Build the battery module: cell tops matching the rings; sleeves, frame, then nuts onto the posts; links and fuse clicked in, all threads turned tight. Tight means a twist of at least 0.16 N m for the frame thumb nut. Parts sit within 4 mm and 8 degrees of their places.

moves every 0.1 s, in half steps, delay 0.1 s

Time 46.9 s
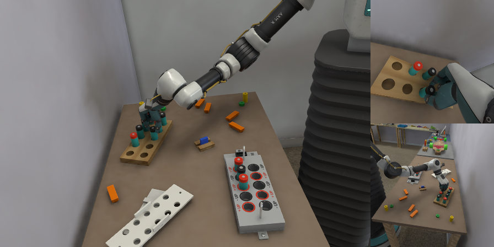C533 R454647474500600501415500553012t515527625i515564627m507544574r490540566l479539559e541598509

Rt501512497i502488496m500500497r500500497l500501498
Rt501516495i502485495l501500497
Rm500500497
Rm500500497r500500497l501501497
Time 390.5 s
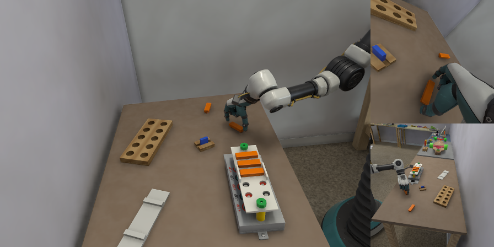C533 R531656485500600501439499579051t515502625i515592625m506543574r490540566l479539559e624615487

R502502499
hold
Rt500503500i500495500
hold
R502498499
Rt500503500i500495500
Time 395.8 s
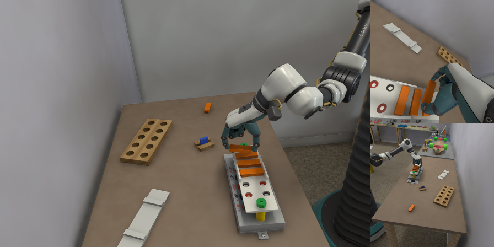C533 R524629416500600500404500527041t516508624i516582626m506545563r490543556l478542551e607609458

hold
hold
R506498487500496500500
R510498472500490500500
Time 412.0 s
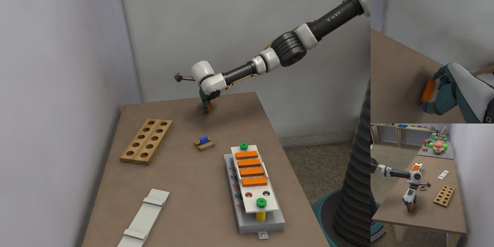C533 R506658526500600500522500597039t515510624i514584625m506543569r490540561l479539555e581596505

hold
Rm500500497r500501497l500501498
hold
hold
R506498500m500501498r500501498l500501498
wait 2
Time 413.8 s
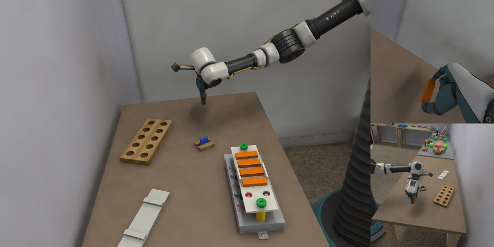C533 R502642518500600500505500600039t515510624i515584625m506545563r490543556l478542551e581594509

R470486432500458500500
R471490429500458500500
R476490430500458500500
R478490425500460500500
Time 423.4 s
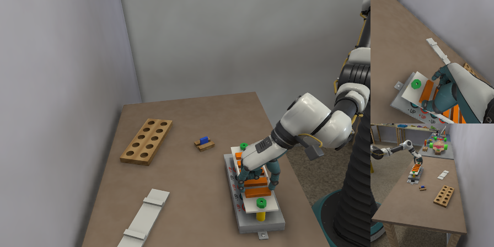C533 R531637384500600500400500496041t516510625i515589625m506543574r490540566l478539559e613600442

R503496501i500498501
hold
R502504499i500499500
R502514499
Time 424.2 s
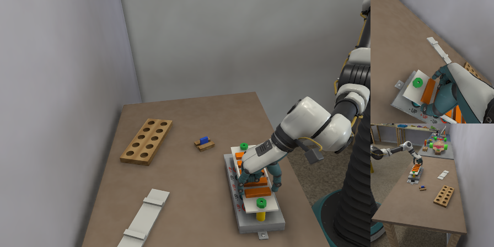C533 R531640385500600500400500496044t515507624i515588625m506543574r490540566l478539559e613600442

Rt500505500i499500500
Rt500504500i500496500
Rt501510500i501489500m500500497r500500498l501501498
Rt501516499i502482499r500500497
Rt501517499i501482499m500500497l501501497
Rt501518498i501482498m501500497r500500497
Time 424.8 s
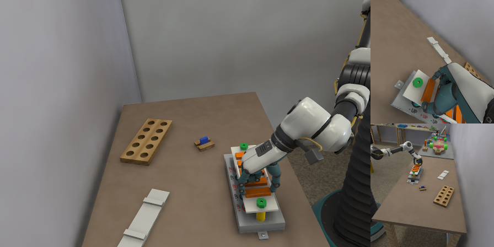C533 R531640385500600500400500496039t515510624i515585626m506543572r490540564l479540558e613600443

Ri501482498m501500497r500500497l501500498
Rm500500497l500500498
Rm500500497r500500497l500500498
hold
R503494501m500500497r500501497l500501498
R503492501
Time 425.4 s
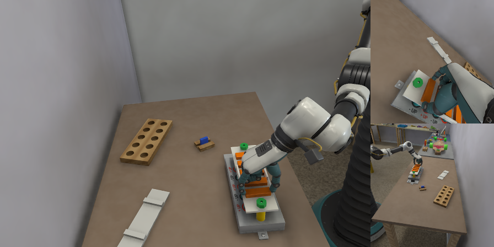C533 R531640385500600500400500496039t515510624i515584625m506543567r490540560l479540554e613600442

Rm500500497r500501498l500501498
hold
R504492501m500501498r500501498l500501498
hold
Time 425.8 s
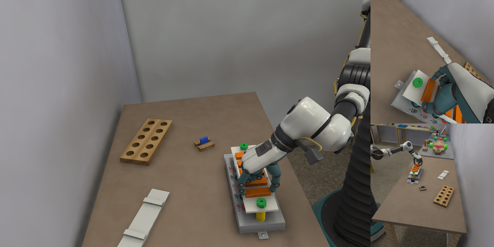C533 R531640385500600500400500496039t515510624i515584625m506543564r490541557l478541552e613601443

hold
R502494499t500509500i500491500
Rt500499500i500499500m500499500r500500501l500499501
Rt500498500i500502500
R503492501t500496500i500504500
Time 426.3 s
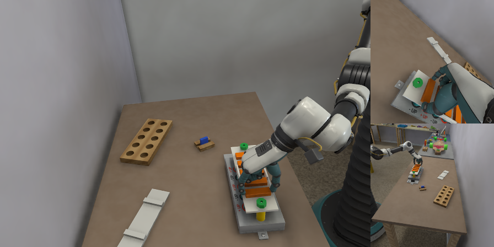C533 R531640385500600500400500496041t515509624i515586626m506544563r490542556l478541551e613600442

R503484503t500494500i500506500m500500503r500499502l500500501
R501474508500498500500t500506500i500495500m500500511r500498509l501498508
R491472532500494500500t500511500i500489500
R479476559500490500500t500511500i500489500
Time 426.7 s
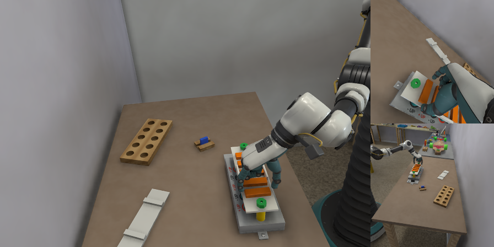C533 R531636385500600500400500496041t515508625i515586626m506543569r491540562l478539556e613600443

R467486588500488500500t500499500i500498500
R461490603500486500500t501505499i501495499r500501500
R458496612500486500500t500502500i500495500
R458498612500484500500
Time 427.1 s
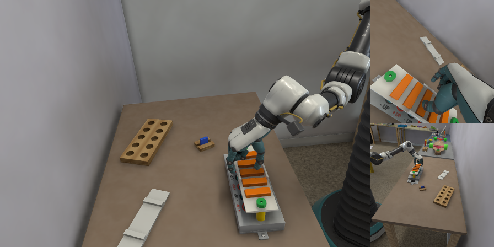C533 R524634403500600500401500487030t515516624i515578625m506544574r490540566l479539559e609607454

R459498610500484500500t500501500i500499500
R459496610501484502500t501508499i501493499m500500499r500500499l500500499
R457496610500484500500t500502500i500497500m500500501r499500500l500501500
R459498608500484500500t500506499i500493499m500500499r500500499l500500499
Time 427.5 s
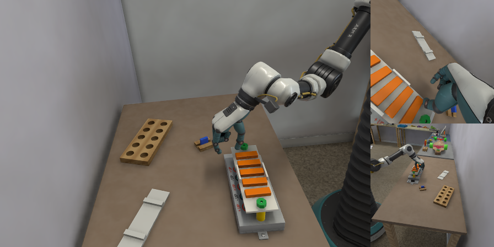C533 R516635425500600500403500476022t516521624i516572625m506544573r490541565l479539559e601612475

R457498610500486500500t499498500i499504500m500500501r500500501l500500501
R459500610500486500500
R459504608500484500500
R460514605500484500500
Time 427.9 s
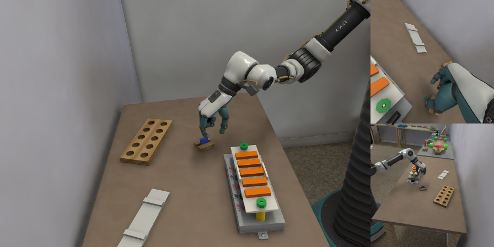C533 R507635446500600500406500467023t515520624i515574625m506543574r490540566l478539560e593609499

R467536593500488500500
R473554574500490500500
R486556542
R493542519
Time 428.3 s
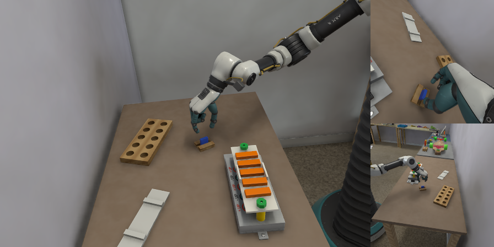C533 R501644463500600500409500458024t515520624i515574625m506543574r490541566l478539560e589602518

R501522502
R502508499
hold
hold
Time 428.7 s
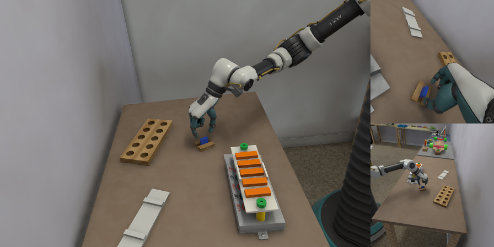C533 R500648464500600500409500458024t515520624i515574625m506543574r490541566l478539560e590603518

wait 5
R503506497500498500500
R503518497
R503526497501498502500
R502524499
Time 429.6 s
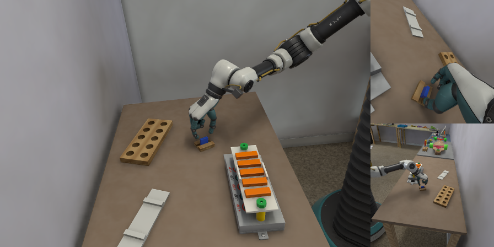C533 R500650464500600500409500458024t515520624i515574625m506543574r490541566l478539560e591604517

hold
hold
R504496499
R504498499t500504500i500496500
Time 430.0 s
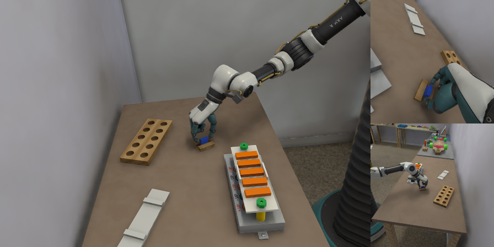C533 R500654464499600500410500457024t515520624i515574625m506543574r490541566l478539560e592605515

hold
Rt500504500
Rt500504500i500496500
hold
Rt500503500i500496500
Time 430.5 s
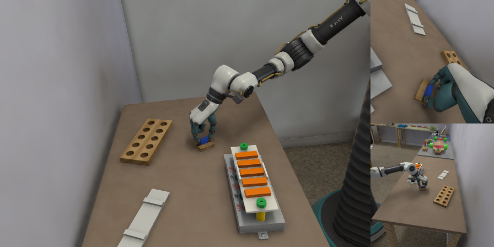C533 R500654464499600500410500457017t515525624i515570625m506543574r490541566l478539560e592605515

Rt500503500i500496500
Rt500499500i500501500
Rt501504499i501496499m500500499r500500499l501500499
Rt501509498i501491498m500500497r500500497l501500497
Rt501513497i502487497
Rm500500497r500500497l501500497
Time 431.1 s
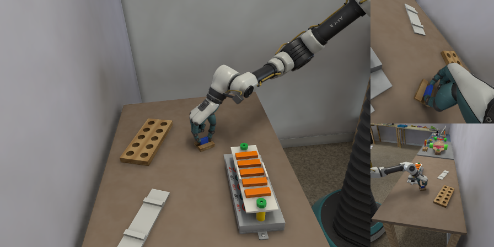C533 R500654464499600500410500457014t515527624i516567625m507544573r490541565l479539559e592605515

Rt501513497i502487497m500500497r500500497l501500497
Rm500500497
Rm500500497r500500497l500500498
Rm500500497r500500497l500500498
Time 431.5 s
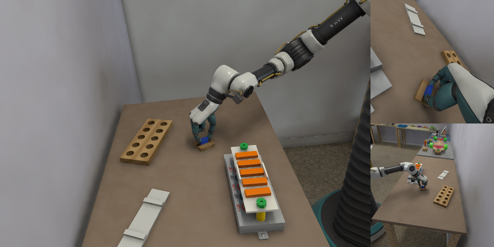C533 R500654464499600500410500457013t515527624i516567625m507544569r490540561l480539555e592605515

hold
Rm500500497r499501497l500501498
R502486499
R506474498m500500497
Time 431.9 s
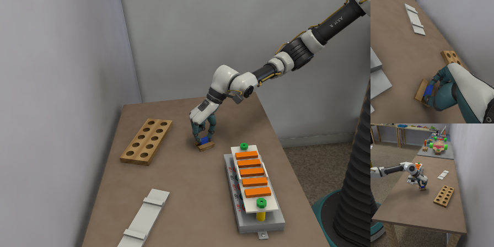C533 R500654464499600500410500457013t515527624i516567625m507544566r490540558l479539553e592605515

R519464488500506500500m500501498r500501499l500501499
R538466475500514500500
R563470459500524500500
R580476447500530500500r500502499l500501499
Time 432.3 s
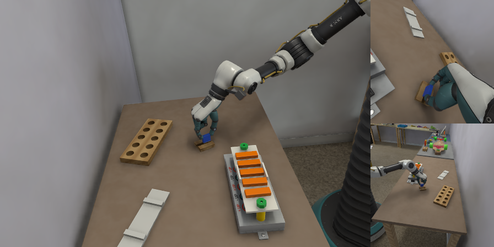C533 R503649461499600500408499461013t515527624i516567625m507544563r490541557l478541551e593605517

R588480440499534498500
R589484438499534498500
R584492442500534500500
R574498449500530500500
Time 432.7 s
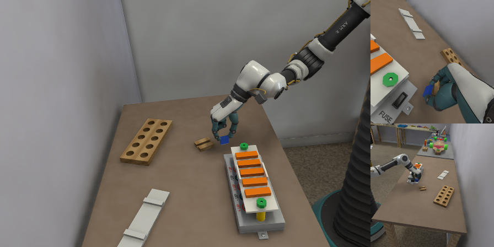C533 R519645451500600500402500482013t515527624i516567625m507545563r490543556l478542551e602615509

R552508465500520500500
R527514481
R511512494502502499500
hold
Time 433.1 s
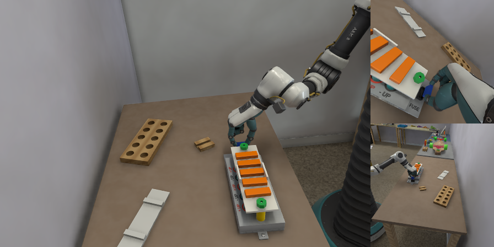C533 R530647443499600500400499497013t515527624i516567625m507545563r490543556l478542551e611622497

hold
hold
R499500498501504502500
R499502498503506501500
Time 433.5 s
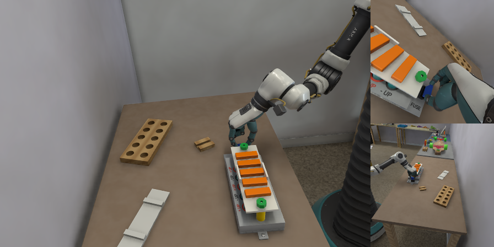C533 R530648443500600500400500497013t515527624i516567625m507545563r490543556l478542551e612622497

R499506498503504501500
R501508497
R502510499
R503508501
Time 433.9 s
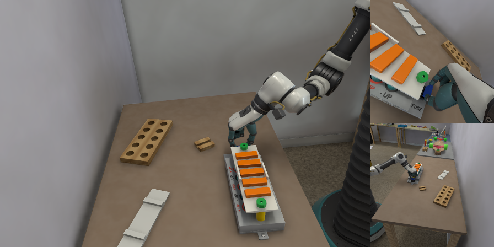C533 R529649442499600501400499499013t515527624i516567625m507545563r490543556l478542551e612622495

hold
Rt503513497
hold
hold
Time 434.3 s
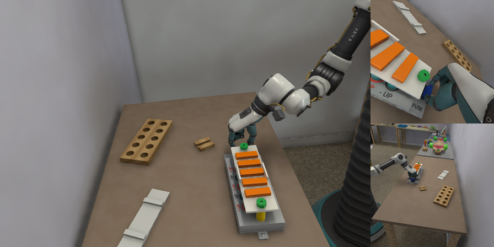C533 R529651443499600501400499499013t516527624i516566625m507545563r490543556l478542551e613622495

R502500499
R502504499
R502506499
R502504499t500510498i500491498
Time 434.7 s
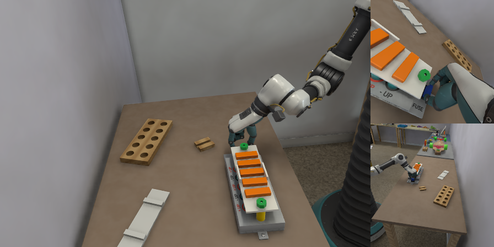C533 R529651443499600501400499499013t517527624i516566625m507545563r490543556l478542551e613622495

Rt500503499i500497499
R502498499t500499500i500501500
Rt501497500i501503500
Rt501495500i501505500
Rt499494500i500506500m500499505r500498504l500498504
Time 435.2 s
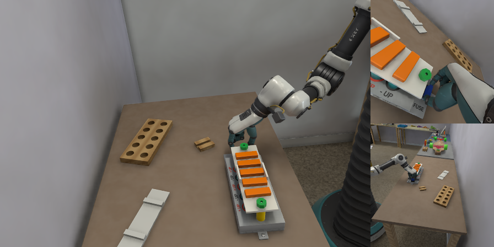C533 R529652443499600501400499499016t517525624i516568625m507545563r490543556l478542551e613623495

Ri499504500m500500506l500499503
Rt498498500m500500506r500498507l501498506
R502494499m500500506r500500504l501499503
R502482499497500499500m500499505r500500504l500500502
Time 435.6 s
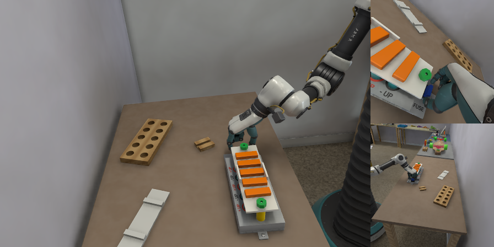C533 R529652443499600501400499499024t516520624i515573625m507544569r490541560l478540554e613623495

R504472499t500505500i500496500m500499504r500499504l500500504
R503474501497500499500
R504488501i500495500
Rt500504500i500495500
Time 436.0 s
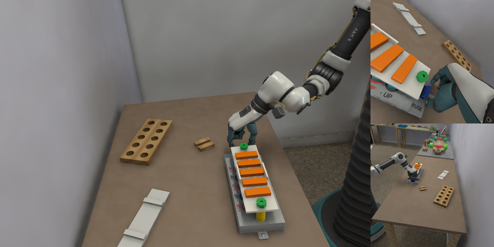C533 R530649443500600500400500499019t515523624i515571625m507543574r490540566l478539559e612622495

hold
Rt500504500i500495500
Rt500504500i500495500
Rt500504500i500495500
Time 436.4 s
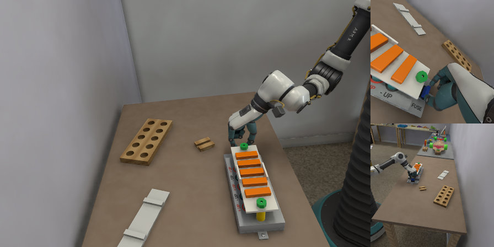C533 R530649443500600500400500499013t515527624i515566625m507543574r490540566l478539560e612622496

Rt499504500i500495500
Rt499504500i500495500
Rt500504500i501495500
Rt500504500
